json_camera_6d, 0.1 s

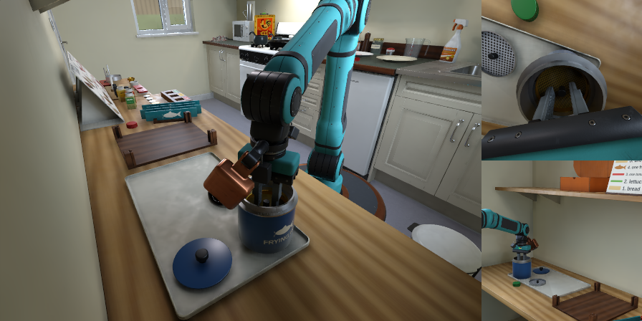R 55 88 525, 2 86 51, 90 21 -39, 28. Camera 440, -2 -86 -51
{"arm": {"position": [0.055, 0.088, 0.525], "rotation": [0.440, -0.462, 0.770, 0.898, 0.210, -0.387], "gripper": 0.028}}

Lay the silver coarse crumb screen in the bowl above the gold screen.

{"arm": {"position": [0.055, 0.074, 0.517], "rotation": [0.440, -0.462, 0.770, 0.898, 0.210, -0.387], "gripper": 0.028}}
